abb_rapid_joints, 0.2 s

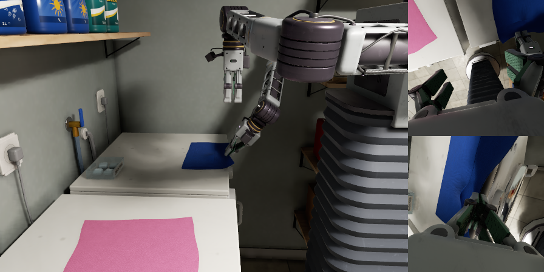R joints 82 57 -123 123 20 -71 7, 502 -266 887, 59 -22 -78, -80 0 -60, 2. L joints 89 20 -81 97 -90 99 -103, 507 -31 1157, 0 0 -100, 0 -100 0, 112. Torso joints 453. Camera 538 931 1358, 6 -95 -32, -100 -6 0
T_ROB_R: MoveAbsJ [81.8,56.8,-123.3,123.2,19.8,-71.0,7.5], vmax, fine, tool0;
T_ROB_R: g_MoveTo 2.0;
T_ROB_L: MoveAbsJ [89.2,20.2,-80.9,97.2,-89.8,98.9,-103.0], vmax, fine, tool0;
T_ROB_L: g_MoveTo 112.0;
Set_torso [453.4];

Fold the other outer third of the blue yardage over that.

T_ROB_R: MoveAbsJ [80.9,56.5,-114.5,119.2,38.2,-71.8,-7.5], vmax, fine, tool0;
T_ROB_R: g_MoveTo 0.0;
T_ROB_L: MoveAbsJ [89.2,20.2,-80.9,97.3,-89.8,98.9,-103.0], vmax, fine, tool0;
